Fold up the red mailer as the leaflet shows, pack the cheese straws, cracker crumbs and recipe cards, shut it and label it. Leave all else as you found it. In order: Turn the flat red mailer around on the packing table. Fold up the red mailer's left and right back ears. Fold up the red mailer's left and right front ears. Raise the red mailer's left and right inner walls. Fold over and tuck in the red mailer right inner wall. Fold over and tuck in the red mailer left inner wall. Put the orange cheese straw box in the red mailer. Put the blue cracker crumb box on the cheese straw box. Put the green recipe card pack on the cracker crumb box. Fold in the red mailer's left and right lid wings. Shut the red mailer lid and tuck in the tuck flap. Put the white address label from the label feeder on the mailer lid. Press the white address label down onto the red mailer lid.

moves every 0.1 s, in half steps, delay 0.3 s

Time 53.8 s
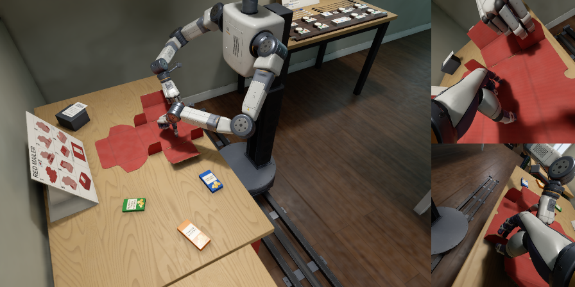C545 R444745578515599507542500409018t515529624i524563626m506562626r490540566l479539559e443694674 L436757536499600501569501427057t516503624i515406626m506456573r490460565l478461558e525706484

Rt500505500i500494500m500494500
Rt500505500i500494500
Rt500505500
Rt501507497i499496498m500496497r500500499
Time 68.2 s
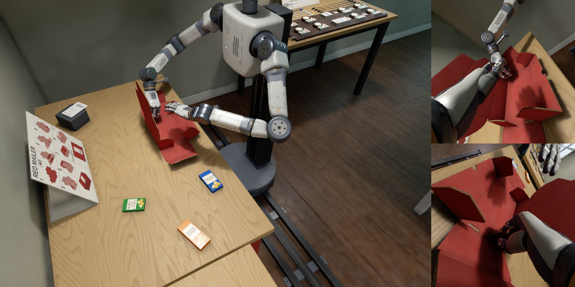C545 R412752560479597489544499410000t517542623i522555626m501552624r490543556l478542551e439698661 L453732525461591516558537427029t558397575i527357597m505348604r482356598l461381589e560697468

L534536473495494522500
L543544468494494529500
L545548465493492530500t499500500
L542552463493492530500t498499500e583526543
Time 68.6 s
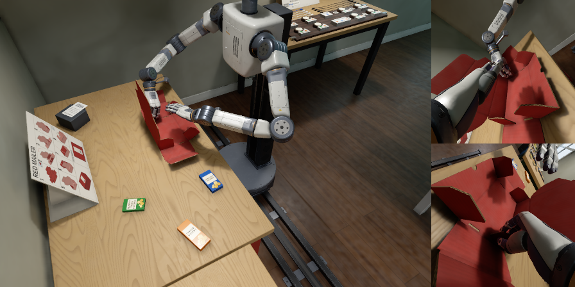C545 R412752560479597489545499410000t517542623i522555626m501552624r490543556l478542551e439698661 L455733523457589515557540428029t556396574i527357597m504346602r482355597l460377585e564696468

L524554467495492522500t498499500e565556565
L504554475495496513500t500499500
L489544486t499500500
L487534491t501500500
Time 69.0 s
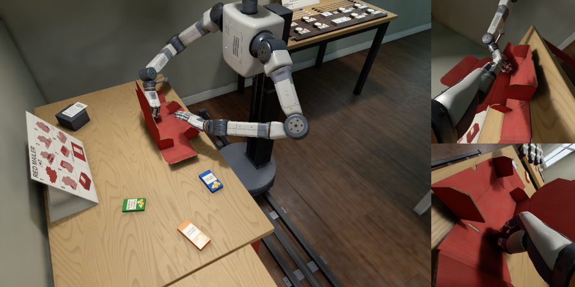C545 R412752560479597489545499410000t517542623i522555626m501552624r490543556l478542551e439698661 L463742516439579509551548429030t557397574i527357597m504346602r482355597l460377585e580696471

L488524494t499500500
L487518495501502498500
L479512493506506492500
L471510491511510483500
